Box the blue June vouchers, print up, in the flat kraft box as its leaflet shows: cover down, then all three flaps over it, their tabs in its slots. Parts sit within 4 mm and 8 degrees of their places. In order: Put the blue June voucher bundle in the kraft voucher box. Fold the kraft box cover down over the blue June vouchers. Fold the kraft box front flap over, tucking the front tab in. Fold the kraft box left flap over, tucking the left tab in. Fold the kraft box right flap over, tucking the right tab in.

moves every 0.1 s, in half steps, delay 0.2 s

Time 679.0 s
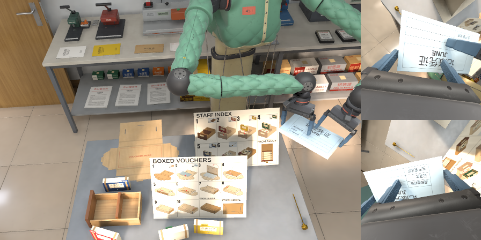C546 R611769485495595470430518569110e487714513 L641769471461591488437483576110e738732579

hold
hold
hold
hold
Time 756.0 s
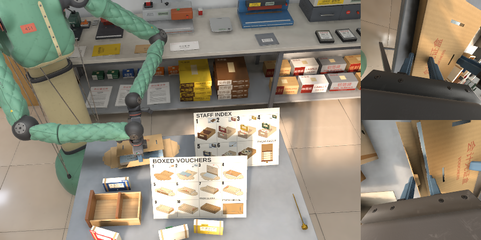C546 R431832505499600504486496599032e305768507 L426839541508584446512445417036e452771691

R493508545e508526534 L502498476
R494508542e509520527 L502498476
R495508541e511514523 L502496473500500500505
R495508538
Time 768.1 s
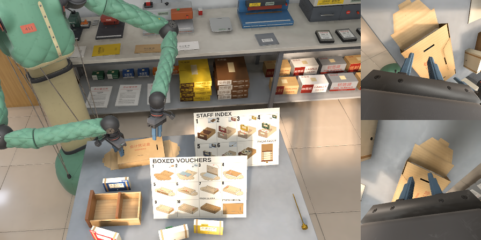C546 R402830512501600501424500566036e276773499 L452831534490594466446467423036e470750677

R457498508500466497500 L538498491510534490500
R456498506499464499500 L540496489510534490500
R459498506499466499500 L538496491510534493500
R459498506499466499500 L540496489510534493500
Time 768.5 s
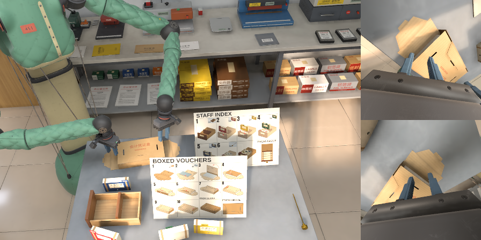C546 R393831513502600501410502544036e267770495 L461831532489596476426476437036e472747669

R459504506499466499500 L540500489511534492500
R460508505499466499500 L538504491510532490500
R465516506499466499500 L537510492510534490500
R469524505499466499500 L533518494511534492500
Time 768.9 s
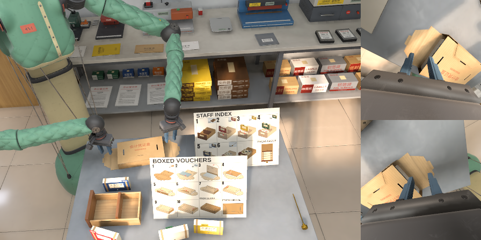C546 R385831514503600500402503520036e260767492 L470832530489599487411484456036e473745661

R480532505500466497500 L523530498511534492500
R489536503500466497500 L514538500509532492500
R494542500499478499500 L504546501506522494500
R494544500500490500500 L501546501
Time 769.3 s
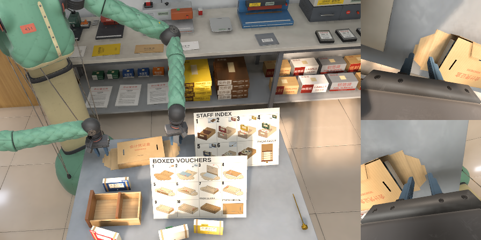C546 R380838515505600501400505494036e255766490 L477838529493600497402492479036e473745653

R496534501 L499536501500502497500
R497520500 L499520501
R499512501 L497510503
R496508501 L497506503500500500500
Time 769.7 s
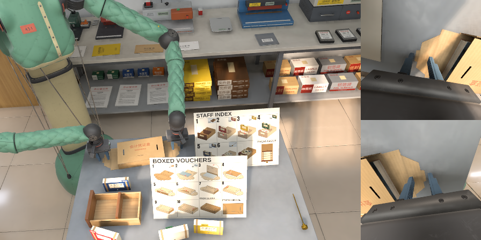C546 R380846515505600501401505486036e255767491 L478847529495600499401495486036e471748649

L497502500
R497502500
hold
hold
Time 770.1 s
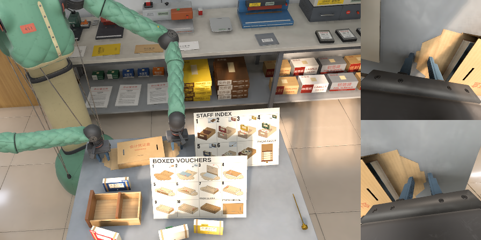C546 R380848515505600501401505486035e255768492 L477848529495600499401495486036e470749648

R499500499 L497494500
R500498497 L494488500
R501498496499500499500 L476486495
L458490494
R500498500 L463496496
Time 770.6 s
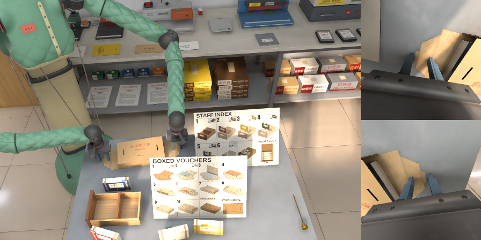C546 R380848515504600501401505486036e255768492 L477847529495600499401495486036e470749648

L483502500
L493508501
R501498501 L496514501
R507498502
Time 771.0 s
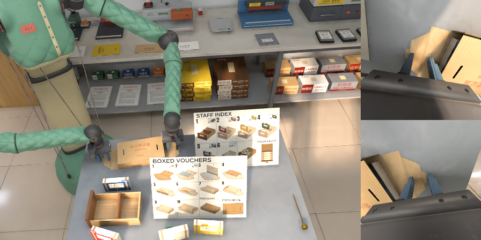C546 R380848515505600501401505486036e255768492 L471847528495600499401495486036e470749648

R510498502 L496510501
R507494502
R501490501
R494492500
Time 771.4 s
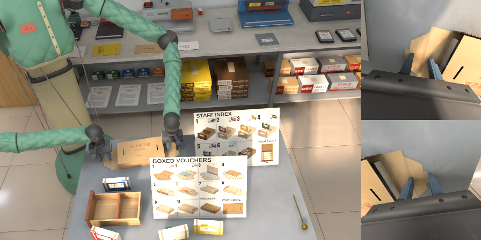C546 R381848515505600500401505486037e257768492 L471848528496600499401496486036e470750648

R487496498
R487500498
R494504500
R504502501
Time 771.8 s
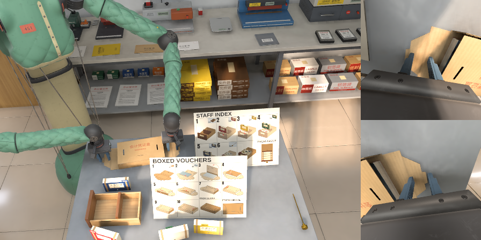C546 R380847514505600500401505486036e256768492 L471848528496600499401496486036e470750648

R510498502
R508494503
R506488503
R504486501
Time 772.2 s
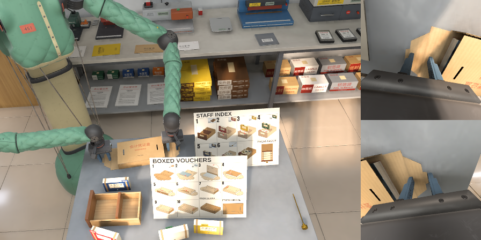C546 R381848515505600501401505486036e256768492 L471848528496600499401496486036e470750648

R506484503
R507484502
R508486503 L497508500
R508496503 L499498501
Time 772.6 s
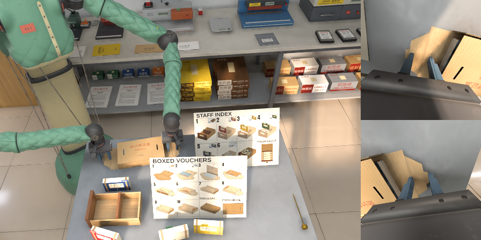C546 R382845515504600500401504486038e257768492 L471848528496600499401496486036e470750648

R507504502 L504488501
R504508501 L524488505
R503504503 L541490508
R504502504 L530498508
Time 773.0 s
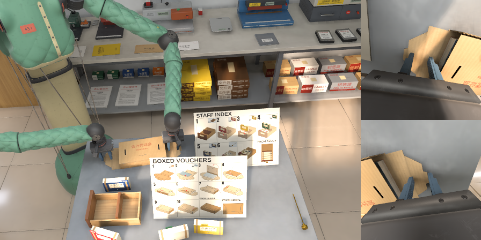C546 R384846515504600501401504486036e259768492 L473847528495600499401495486036e470749648

R506500503 L511504503
R504506501 L499506501
R504512501
L496502501
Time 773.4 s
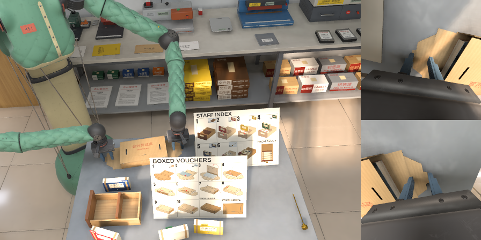C546 R385847515505600500401505486037e259768493 L479847529495600499401495486036e470749648

R501504501
hold
hold
L496496501
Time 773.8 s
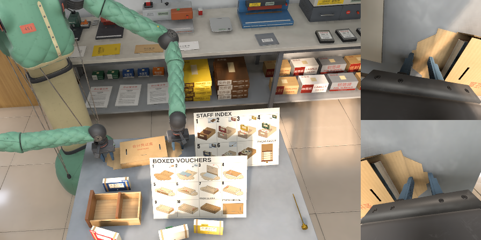C546 R385848515504600500401504486037e260769493 L479848529495600499401495486037e470749648

L493492501
L484490498
L477492497
L479498498
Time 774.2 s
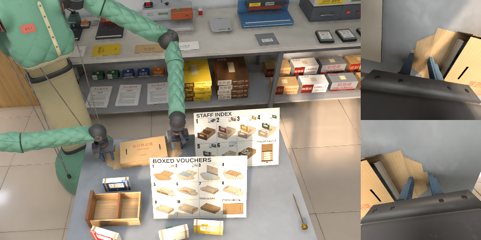C546 R385848515504600500401504486037e261769493 L478847529495600499401495486036e470749648

L489504500
L494510500
L497514500
R503502503 L496516501
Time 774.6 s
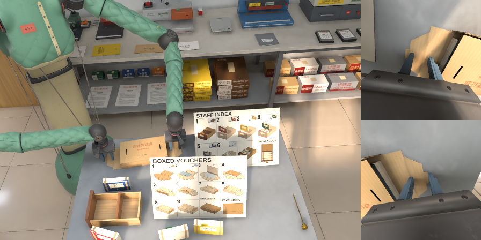C546 R385848515504600500401504486037e261769493 L475847528495600499401495486036e470749648

R501498504
R501494504
R500490503
R493492501 L496514501
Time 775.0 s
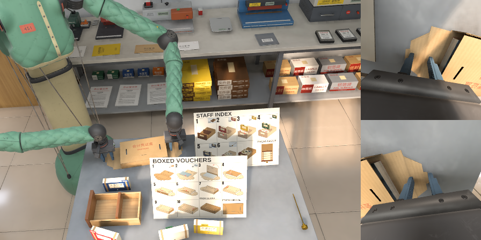C546 R385848515504600500401504486037e261769493 L475848528496600499401496486036e470749648

R489496500
R489502500
R493504498
R503502500
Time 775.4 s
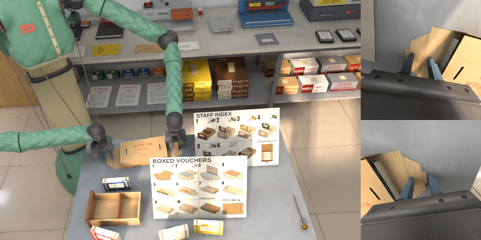C546 R384847515505600500401505486036e259769493 L475848528496600499401496486035e470749648

R513498502
R511494503
R507488502e514494495
R504484501e511492495 Le495506483
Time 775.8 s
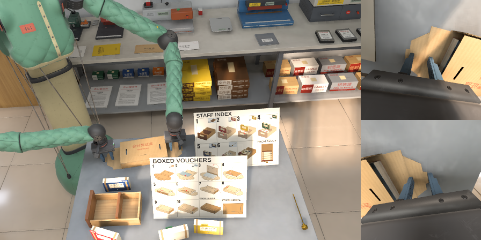C546 R385848515505600501401505486037e260769493 L475848528496600500401496486036e470749648

R506484500
R507486502
R508488503
R508496503
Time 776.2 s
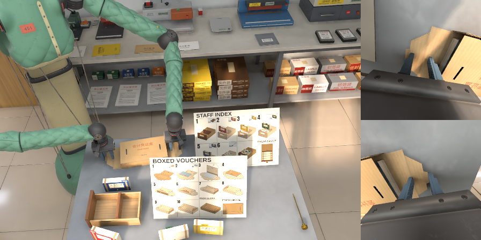C546 R386845515504600500401504486038e261768492 L475848528496600500401496486036e470749647

R506504503
R503506503
hold
hold
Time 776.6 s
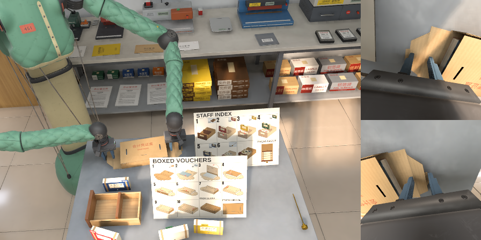C546 R387845516505600500401505486036e262768492 L475848528496600500401496486036e470749647

hold
hold
hold
hold
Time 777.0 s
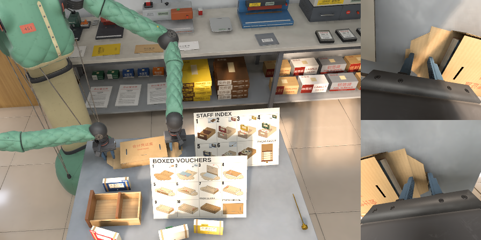C546 R387845516505600500401505486036e262768493 L475848528496600499401496486036e470749647

R500492500
R503486500
R504482501
R507484502
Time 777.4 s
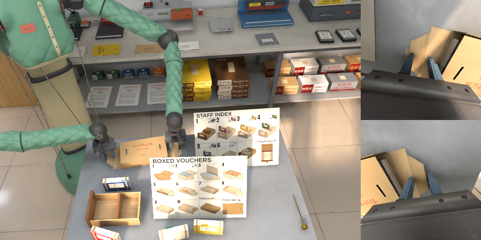C546 R387845516505600501401505486036e262768492 L475848528496600499401496486036e470749647

R508484500
R507486502
R497490500
R487496498
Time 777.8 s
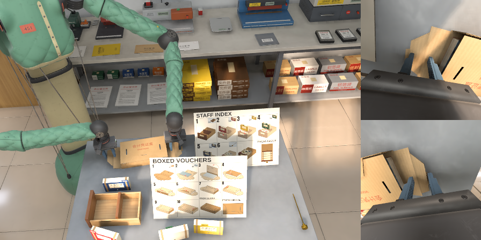C546 R389842516505600501401505486036e263767492 L475848528496600499401496486036e470749647

R477500497
R476502498
R484500498
hold
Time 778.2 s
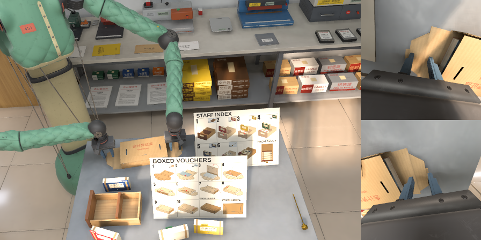C546 R386841516505600500401505486036e261767491 L475848528496600499401496486036e470749647

R497498500
hold
hold
hold
hold
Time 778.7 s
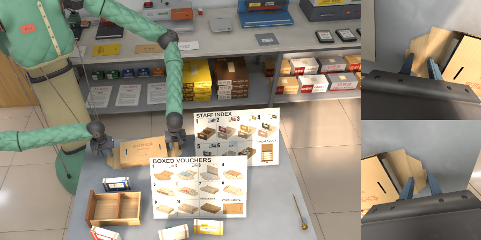C546 R385842515505600500401505486036e260767491 L475848528496600499401496486036e470749647

R499500499
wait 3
R496512501
R492526500
R493528501
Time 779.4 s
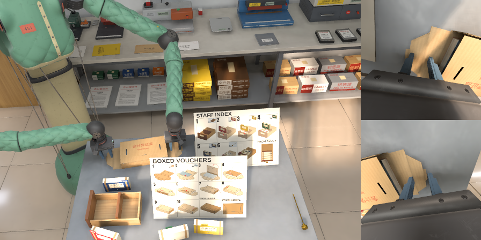C546 R385842515505600501401505486036e260767491 L475848528496600499401496486036e470749647

R499520501
R504512501
R507502502
R507500502
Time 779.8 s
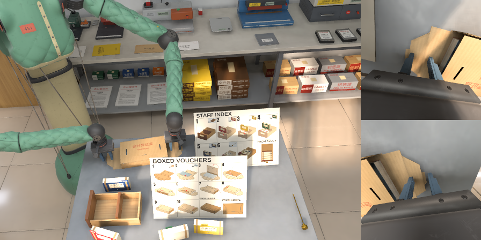C546 R384847515505600501401505486036e259769493 L475848528496600499401496486036e470749647

R507498502
R507492502
R504482501
R504476501
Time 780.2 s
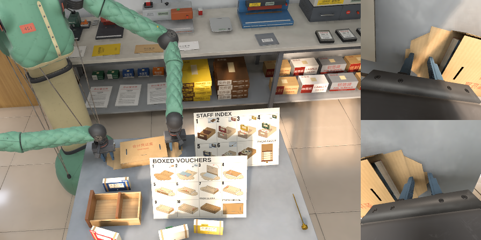C546 R386848515505600501401505486036e261769493 L475848528496600499401496486036e470749647

R504476501
R510478502
R513478502
R520470503
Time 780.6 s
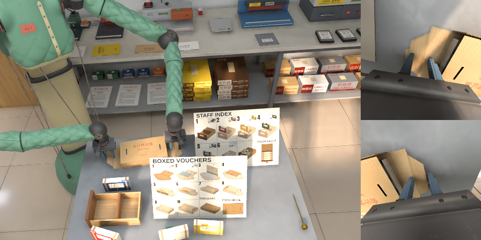C546 R387844516505600501401505486036e262768492 L475848528496600499401496486036e470749647

R525464503
R532462505e540486495
R530466505e537486495
R501474501
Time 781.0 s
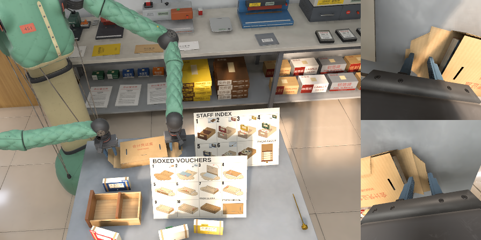C546 R391838516505600501401505486037e266767492 L475848528496600499401496486036e470749647

R469484497
R448506492
R446526493
R466522497
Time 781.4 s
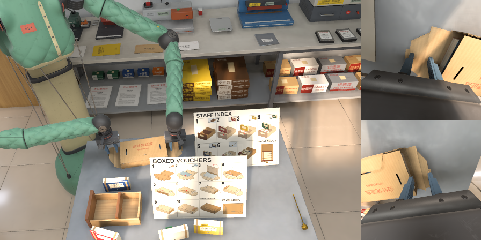C546 R392833516505600500401505486036e266764490 L475848528496600499401496486036e470748647

R487508501
hold
hold
hold
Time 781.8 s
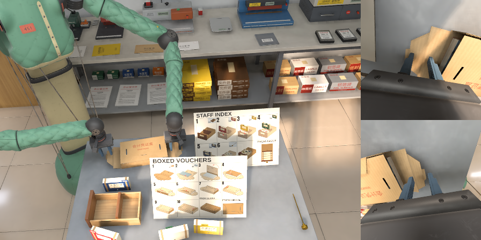C546 R385837515505600500401505486036e260765490 L475848528496600499401496486036e470749648

hold
hold
R496500499502500487490
R496502499505500476500
R492504500505500470500
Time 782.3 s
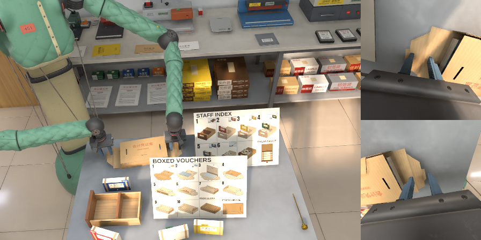C546 R385837515505600500401505486036e260765490 L475848528496600499401496486036e470749647

R492502500505500465500
R492502500505500462500
R492504500504500463500
R494504500505500465500e440512516
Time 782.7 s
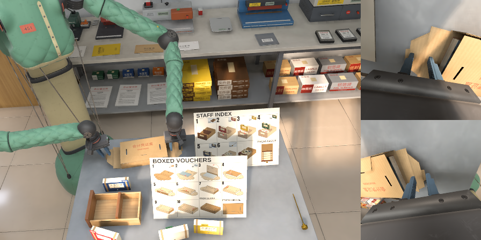C546 R384838515525597504404526487026e247768492 L475848528496600499401496486036e470749647

R496502501506500463500
R494504500506500463500
R494506500505500465500
R496506501504500463500
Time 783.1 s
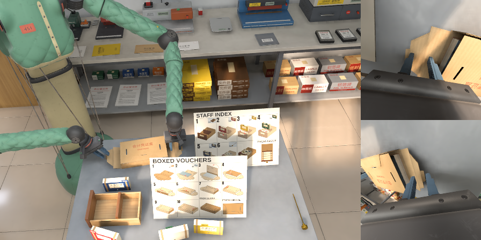C546 R383839515550586507415551488026e232771496 L475848528496600499401496486036e470749647

R497506500504500463500e460510522
R497506500505500465500
R497506500506500466500
R506504503503502477500
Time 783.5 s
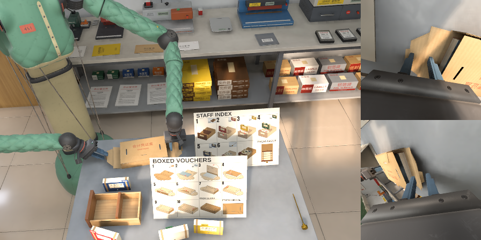C546 R383840515571570510431571490026e221774502 L475848528496600499401496486036e470749647

R514502503
R515498505e523500492
R511492503500500500496e517492486
R508482503e514494489
